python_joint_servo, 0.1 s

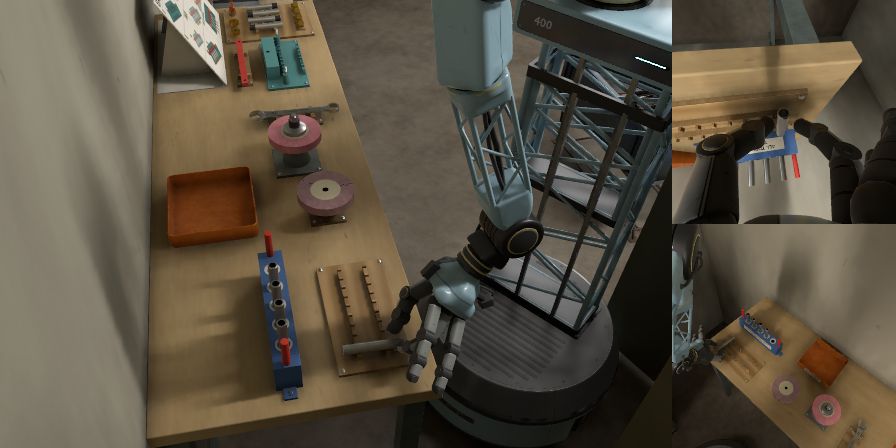R joints 2 72 15 121 34 -61 -82, 657 30 899, 62 -29 -73, 58 79 18, 26, tips 0 -25 176, 30 124 157, 0 24 178, -30 125 157. Torso joints 791. Camera 1247 427 1884, -51 -48 -71, -68 73 -1
arm.servo_j([0.033, 1.254, 0.270, 2.111, 0.602, -1.060, -1.435])
arm.gripper.move(0.026)
arm.move_thumb(0.000, -0.025, 0.176)
arm.move_index(0.030, 0.124, 0.157)
arm.move_middle(0.000, 0.024, 0.178)
arm.move_ring(-0.030, 0.125, 0.157)
torso.move(0.791)

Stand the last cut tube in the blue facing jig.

arm.servo_j([0.024, 1.265, 0.272, 2.095, 0.629, -1.060, -1.444])
arm.move_middle(0.000, 0.023, 0.178)
